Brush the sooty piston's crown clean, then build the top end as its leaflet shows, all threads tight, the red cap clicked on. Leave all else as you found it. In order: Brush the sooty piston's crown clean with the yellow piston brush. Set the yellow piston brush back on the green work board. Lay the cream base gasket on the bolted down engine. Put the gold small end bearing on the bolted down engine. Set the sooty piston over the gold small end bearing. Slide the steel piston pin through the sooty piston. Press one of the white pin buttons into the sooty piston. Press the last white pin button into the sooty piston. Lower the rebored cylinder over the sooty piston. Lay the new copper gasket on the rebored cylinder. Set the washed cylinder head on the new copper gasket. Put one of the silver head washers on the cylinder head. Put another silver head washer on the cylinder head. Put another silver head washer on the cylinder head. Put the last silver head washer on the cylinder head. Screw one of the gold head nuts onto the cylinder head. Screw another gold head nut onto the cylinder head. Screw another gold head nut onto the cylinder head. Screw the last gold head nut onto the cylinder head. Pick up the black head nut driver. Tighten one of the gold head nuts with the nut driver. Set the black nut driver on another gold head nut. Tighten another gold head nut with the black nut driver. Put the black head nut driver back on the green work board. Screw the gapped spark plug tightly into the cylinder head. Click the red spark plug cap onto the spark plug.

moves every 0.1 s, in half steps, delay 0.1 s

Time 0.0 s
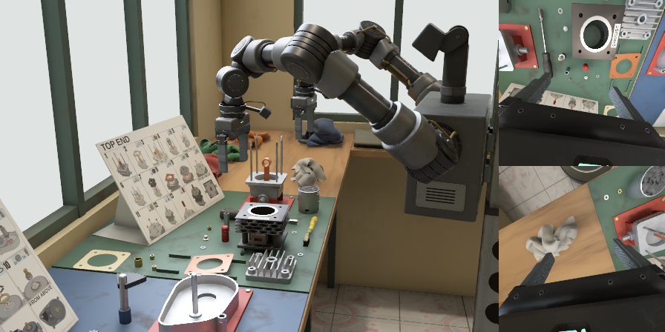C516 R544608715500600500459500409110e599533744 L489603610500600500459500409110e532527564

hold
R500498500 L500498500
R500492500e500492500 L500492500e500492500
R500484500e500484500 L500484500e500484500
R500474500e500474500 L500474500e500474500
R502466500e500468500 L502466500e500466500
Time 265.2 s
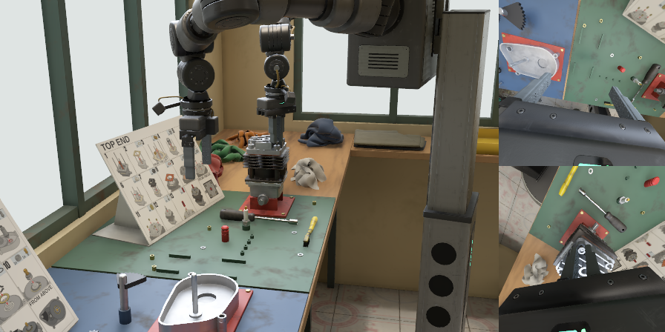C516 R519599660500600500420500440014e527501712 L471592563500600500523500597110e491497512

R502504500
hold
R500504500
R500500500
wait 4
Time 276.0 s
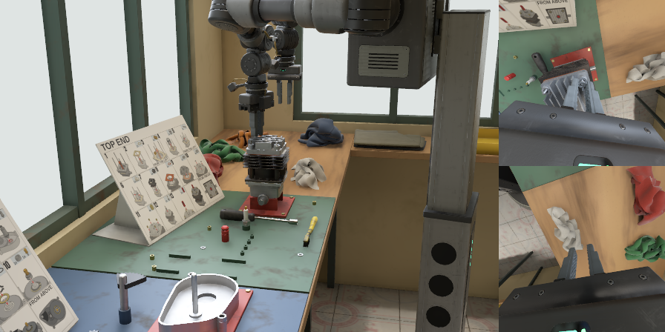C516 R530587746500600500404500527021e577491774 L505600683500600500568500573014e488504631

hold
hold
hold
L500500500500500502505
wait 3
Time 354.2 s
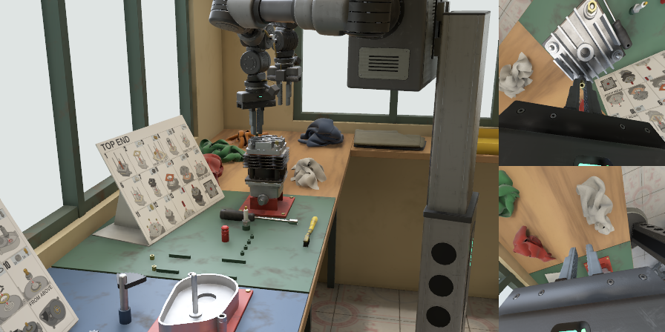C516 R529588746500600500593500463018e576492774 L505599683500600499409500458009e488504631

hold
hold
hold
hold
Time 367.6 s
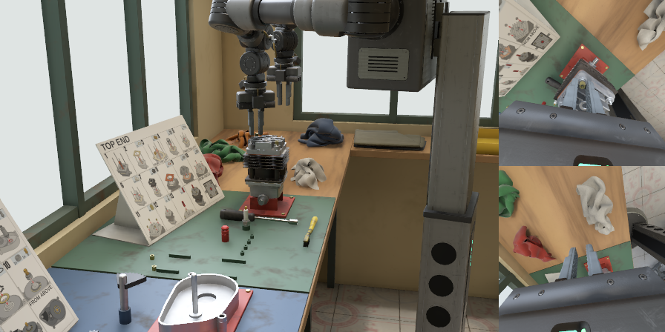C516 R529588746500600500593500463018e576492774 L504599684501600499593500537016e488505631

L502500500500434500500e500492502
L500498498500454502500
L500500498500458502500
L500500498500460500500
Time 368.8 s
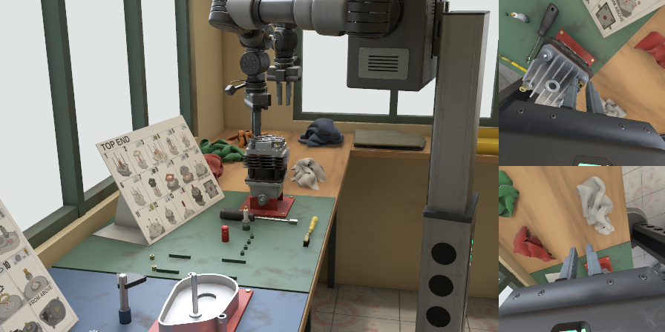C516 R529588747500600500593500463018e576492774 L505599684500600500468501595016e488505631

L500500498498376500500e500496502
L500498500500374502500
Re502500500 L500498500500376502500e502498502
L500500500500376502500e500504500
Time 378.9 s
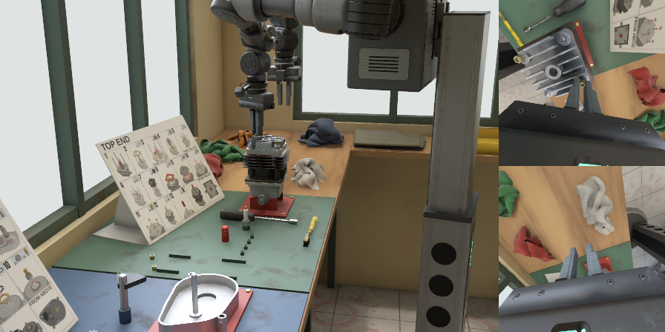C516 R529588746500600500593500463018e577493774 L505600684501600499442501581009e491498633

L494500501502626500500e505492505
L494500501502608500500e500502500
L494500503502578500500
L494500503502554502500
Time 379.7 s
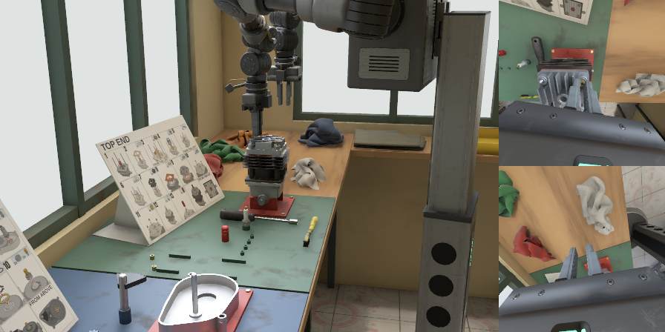C516 R530588746500600500593500463018e577493774 L505600683501600499547501588009e492495635

L496500504502586500500e502500502
L495500505502610500500e496504498
L495500505502622500500e500500500
L495500505502608500500e498496498
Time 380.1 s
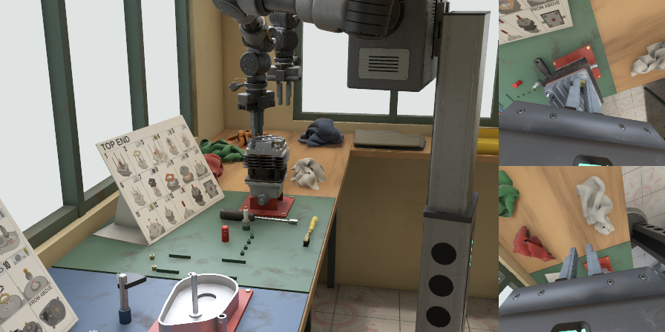C516 R529588746500600500593500463018e576493774 L505600683501600498588500547009e492496634

L497500506502580500500e498500498
L497500506502556500500
L497500506502544500500
L497500506502542500500
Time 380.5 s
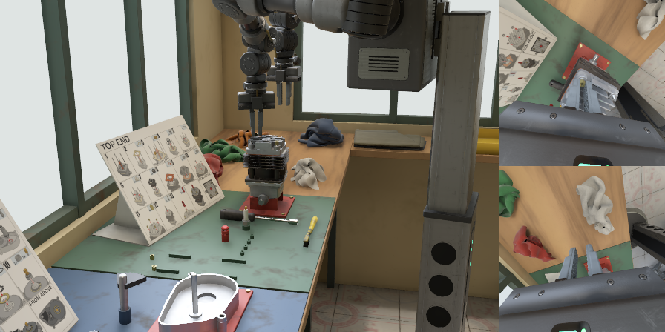C516 R529588746500600500593500463018e576493774 L505600683501600498600499502009e492495634

L497500506502542500500e500500500
L499500506502558500500e495506495
L499500506502586498500e495506495
L499500506502612498500e500500500
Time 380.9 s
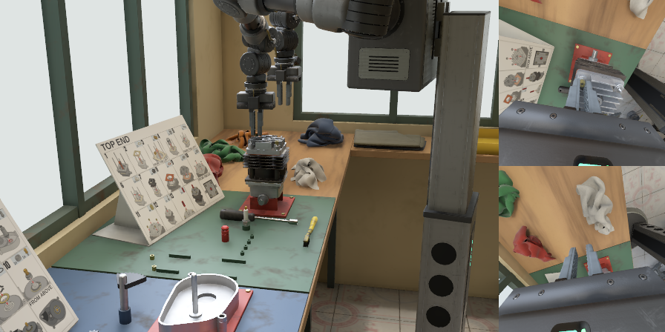C516 R529588746500600500593500463018e577493774 L505600683500600498596499473009e492495635

L499500506502622498500e500500500
L499500506502624498500e500500500
L502500504502624498500e500500500
L502500504502624498500
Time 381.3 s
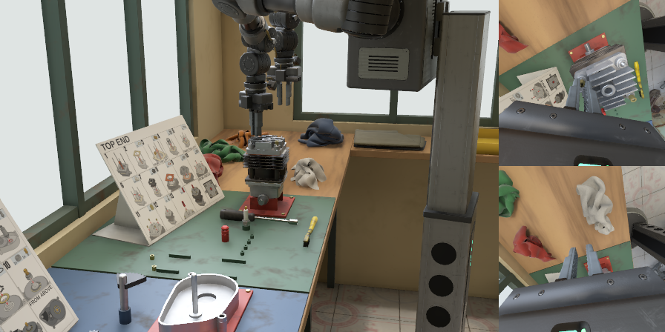C516 R529588746500600500593500463018e577493774 L504600683501600499544498410009e492495635

L502500504502624498500
L502500504502600498500
L502498502500558500500
L502498502500520500500
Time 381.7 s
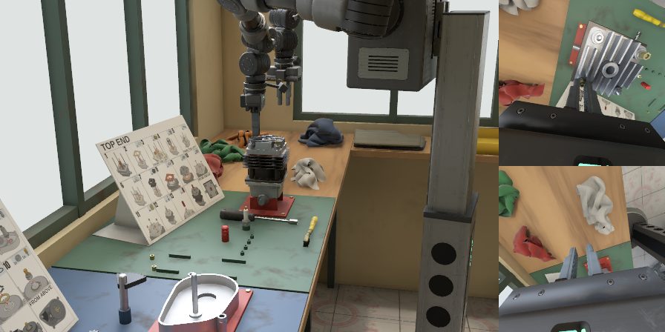C516 R529588746500600500593500463018e577493774 L504600683501600499479499402009e494492636

hold
hold
L502498502502498500507
hold
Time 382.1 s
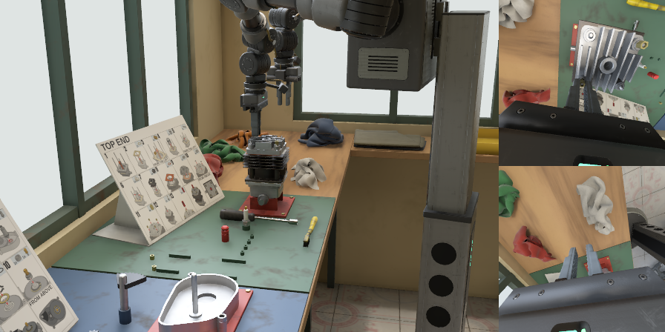C516 R529588746500600500593500463018e577493774 L504600683500600499470499405009e494491636

hold
L500500500500500500500
L498500498500492500500
L498500498500456500500
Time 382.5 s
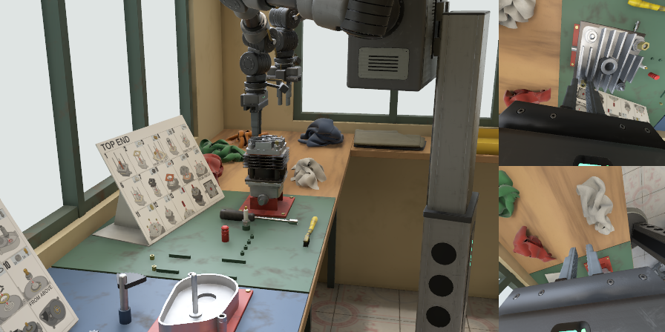C516 R529588747500600500593500463018e577493774 L505600684500600499471499404016e494491636

L500500498500412500500
L500500500500384500500
L500502500498376500500
L500500500498376502500
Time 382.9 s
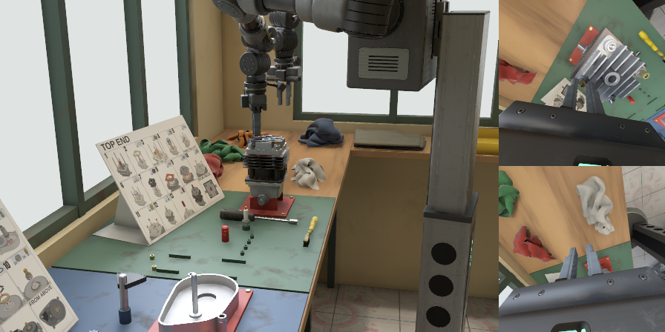C516 R529588746500600500593500463018e577493774 L505600684501600500526499403016e492495634

L502500500498378502500
L502500498500378502500
L500500498500376502500
L498500498500374502500
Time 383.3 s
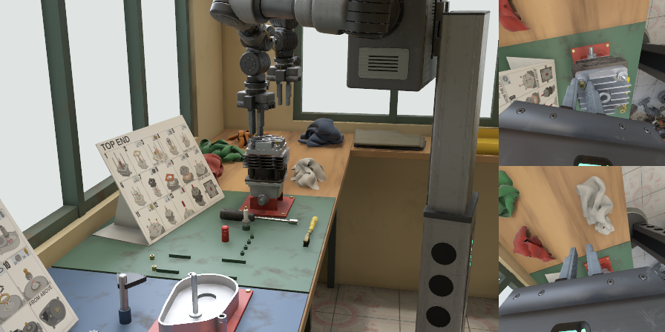C516 R529588747500600500593500463018e577493774 L505600684501600499587499451016e490501633

L500500500500376502500e494520497
L500500500500378502500e498512498
L502500500500376502500e500500502
L502500500500376500500
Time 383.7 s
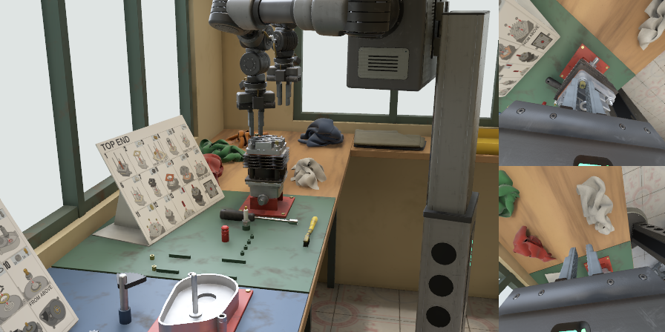C516 R529588746500600500593500463018e577493774 L504600684500600499596500529016e488506631

L500500500500376500500e498500500
Re502498500 L498498500500376500500e500496500
L498500500500376502500e502490504
L502500500500376502500e500502502
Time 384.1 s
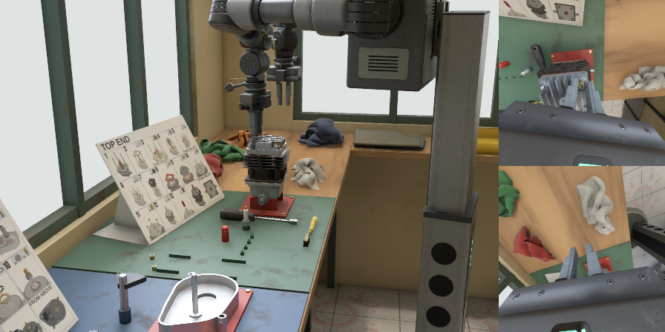C516 R529588747500600500593500463018e577493774 L504600684501600499545500589016e488506631

L502498500500376502500e500500502
Re500498500 L502500498498376500500e500504500
Re500500500 L498500498500376500500e500498500
L500502500500376500500e500496502
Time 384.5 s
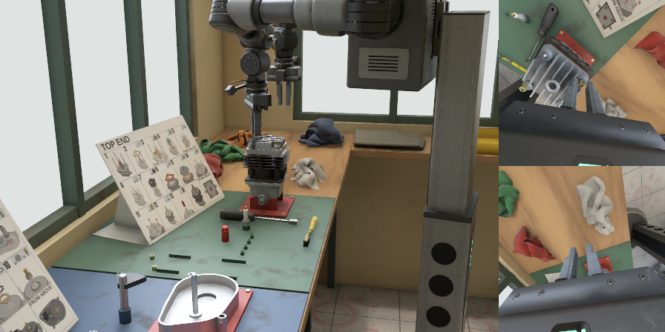C516 R529588747500600500593500463018e576493774 L505600684501600499458501591016e488506631

L498500500500380502500e500498502
L500500500500406500500
L500498500500434500500
Re500498500 L500498500500454500500e500498500
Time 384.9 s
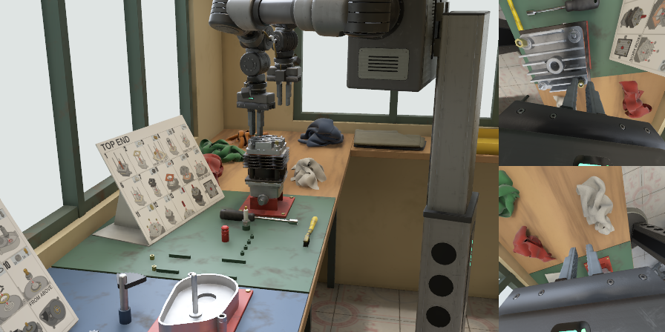C516 R529588747500600500593500463018e576493774 L504600684500600500414501551016e488506631

L500500498498458500500e503488506
L502500498498460500500
L502500500500454500500
L502500500500430500500e498500500
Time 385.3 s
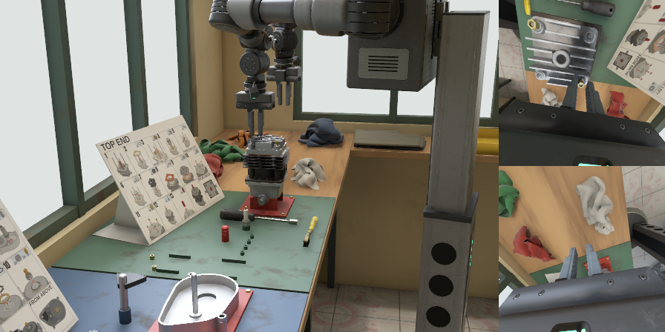C516 R529588747500600500593500463018e576493774 L505600684501600499402501522016e488506631

L498500500500408502500e500498502
L498500498500428502500
L500498500500464500500
L500500498500492500500
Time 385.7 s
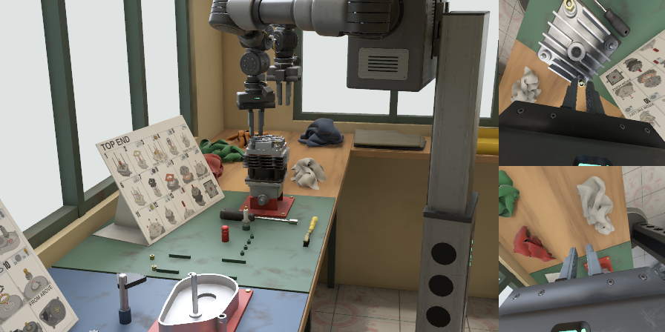C516 R529588747500600500593500463018e576493774 L505600684500600499402500478016e488506631

L500500500500500500493
L500500500500500500500
hold
hold
hold
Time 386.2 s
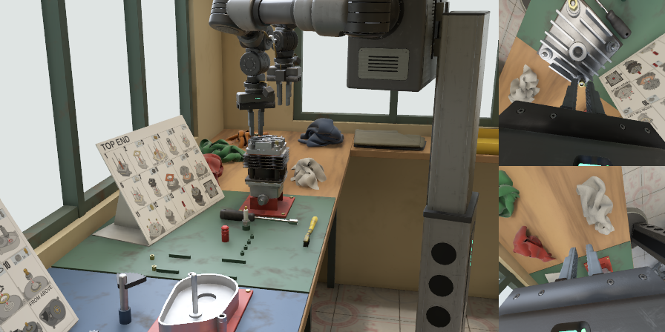C516 R529588747500600500593500463018e576493774 L505600684501600499403500478016e488506631

hold
hold
L498500498500500500497
hold
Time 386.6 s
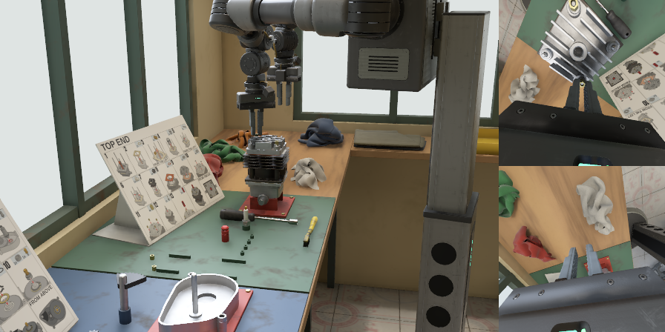C516 R529588747500600500593500463018e576493774 L505600684501600499403501478009e488506631

hold
L498500498500508500500
L498500498500544500500
L498500498500588500500
L498500500500616500500e509464511
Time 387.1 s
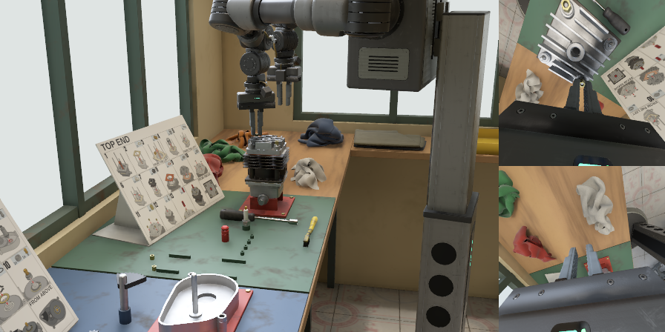C516 R529588747500600500593500463018e577493774 L505600684501600499400501494009e488506631

L498500500500624500500
L498500500500624500500
L496500500500626500500
L496500500502626498500
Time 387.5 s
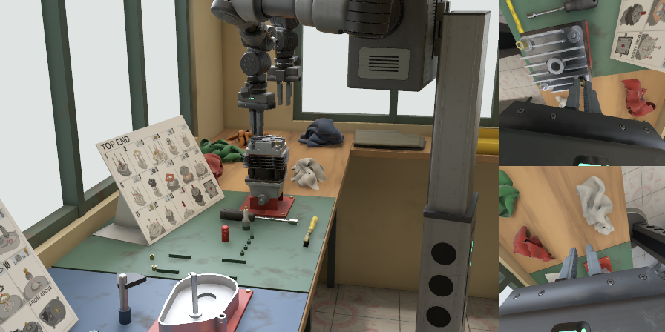C516 R529588746500600500593500463018e576493774 L505600684501600499432501573009e491499634

L496500500502626498500
L494500501502626500500e504484502
L494500501500624502500e502496502
L494500501500626502500e502502502
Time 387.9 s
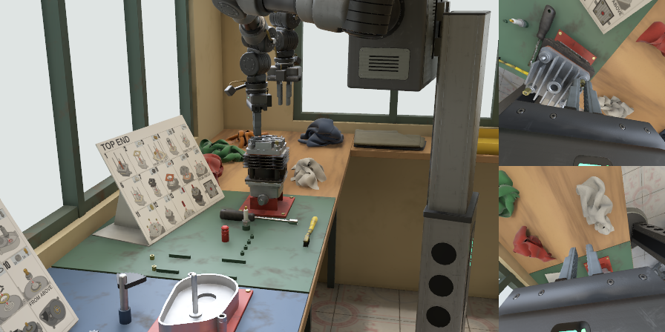C516 R529588746500600500593500463018e576493774 L505600683501600499496501600009e492495634

L494500503502622500500
L494500503502596500500e504492502
L496500504502568500500e500500500
L495500505502548500500e495508495
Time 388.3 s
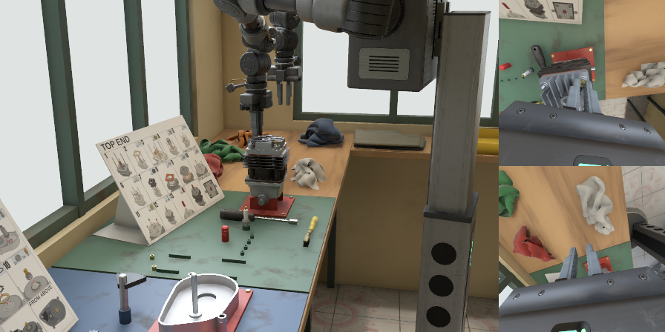C516 R529588746500600500593500463018e576493774 L505600683501600499562500579009e492495635

L495500505502542500500
L495500505502542500500
L495500505502546502500
L495500505502570502500e500500500
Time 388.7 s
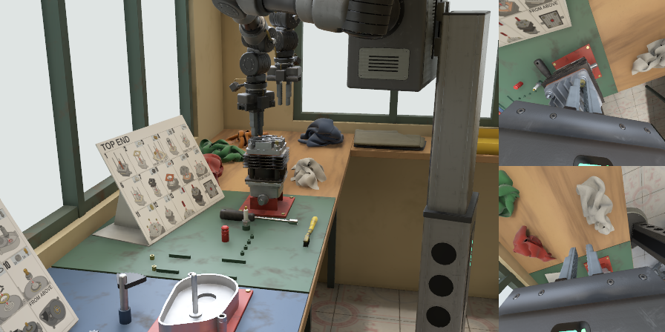C516 R529588746500600500593500463018e576493774 L505600683501600499581500558009e492495634

L495500505502600500500e496508498
L497500506502620498500
L497500506502626498500e500500500
L497500506502626500500e500500500
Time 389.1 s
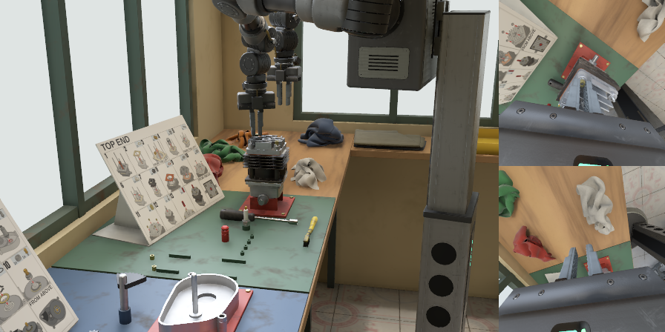C516 R529588746500600500593500463018e576492774 L505600683501600498600499499009e492495635

L499500506502626498500e500504500
L499500506502624498500e500500500
L499500506502626498500e498500498
L500500504502626498500e500504500
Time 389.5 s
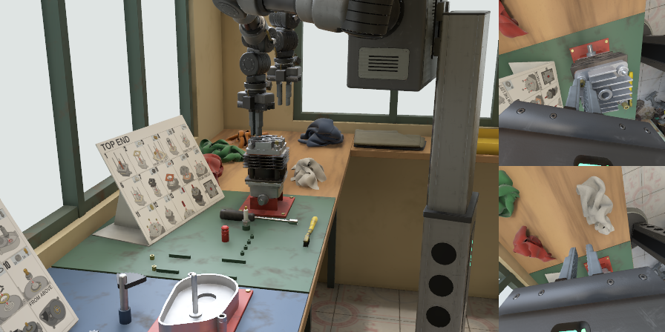C516 R529588746500600500593500463018e576493774 L504600683500600498569498427009e492495635

L500500500500472500500e500500500
hold
hold
hold
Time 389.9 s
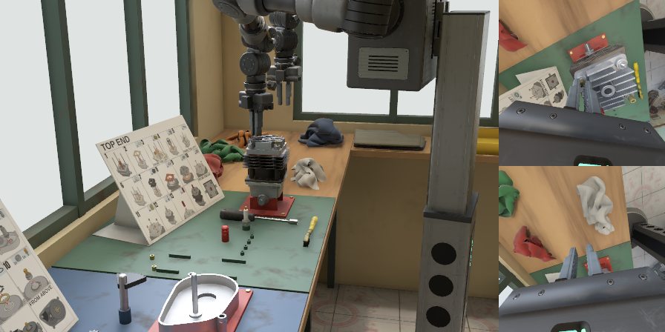C516 R529588747500600500593500463018e576493774 L505600683500600498568498426009e492495635

hold
L500500500500500500509
hold
hold
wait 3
